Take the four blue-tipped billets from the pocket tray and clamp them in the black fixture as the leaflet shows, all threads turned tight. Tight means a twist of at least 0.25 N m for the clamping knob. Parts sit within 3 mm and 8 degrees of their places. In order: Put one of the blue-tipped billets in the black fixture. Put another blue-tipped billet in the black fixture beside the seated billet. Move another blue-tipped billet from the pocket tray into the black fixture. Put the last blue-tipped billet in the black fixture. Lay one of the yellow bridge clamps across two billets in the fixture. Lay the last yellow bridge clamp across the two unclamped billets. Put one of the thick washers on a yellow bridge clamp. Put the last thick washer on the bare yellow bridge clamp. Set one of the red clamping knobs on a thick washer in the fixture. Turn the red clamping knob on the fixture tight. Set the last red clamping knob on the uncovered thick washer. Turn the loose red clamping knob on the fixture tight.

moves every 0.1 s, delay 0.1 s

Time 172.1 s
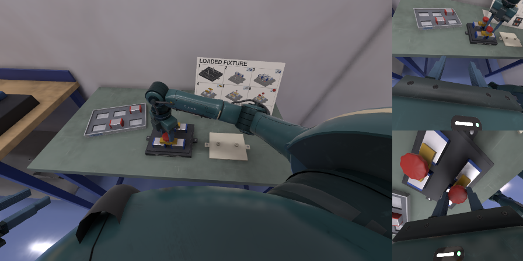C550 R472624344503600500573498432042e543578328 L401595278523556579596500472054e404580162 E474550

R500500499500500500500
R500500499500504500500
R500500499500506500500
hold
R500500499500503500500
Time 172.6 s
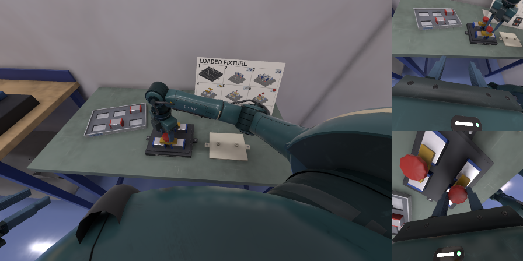C550 R472624344503600500571498429042e543579328 L401595278523556579596500472054e404580162 E474550

hold
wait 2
R500500499500502500515
hold
hold
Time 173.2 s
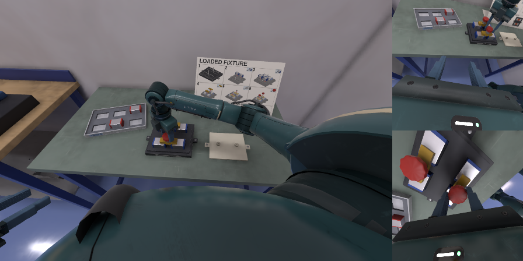C550 R472624344503600500570498429046e543579328 L401595278523556579596500472054e404580162 E474550

hold
hold
hold
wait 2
R500489500500499500500
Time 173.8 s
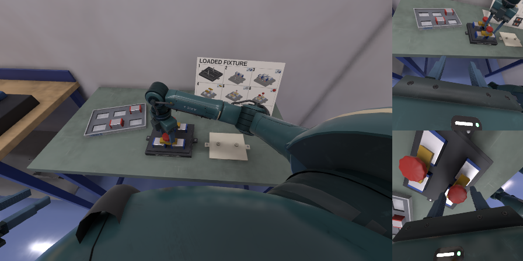C550 R472624344503600500569498428057e543579328 L401595278523556579596500472054e404580162 E474550

R501478498500498500500
R508468496e508483510
R518466493e519475514
R531473490e535471515
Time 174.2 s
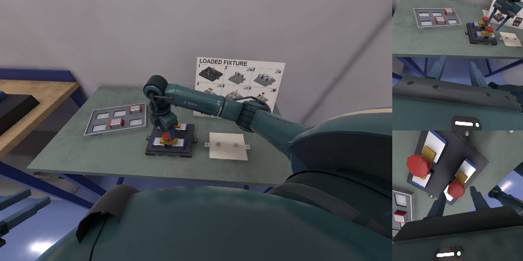C550 R475615343503600501570499429057e547572331 L401595278523556579596500472054e404580162 E474550

R541485485e545479508
R547494482e549489500
R548496482
R546497483
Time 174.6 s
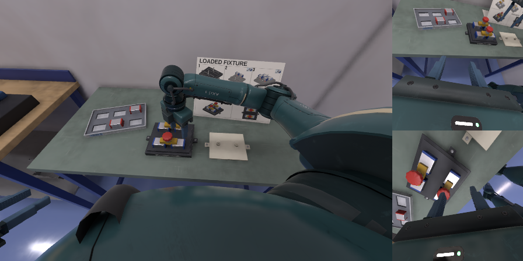C550 R491609337502600501570499429057e566566332 L401595278523556579596500472054e404580162 E474550

R542496485
R533498488
R523498492
R512499496
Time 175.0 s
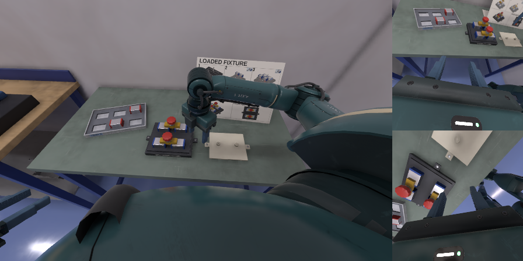C550 R507607331502600500570499429057e580564329 L401595278523556579596500472054e403580162 E474550

R505500498
hold
hold
hold
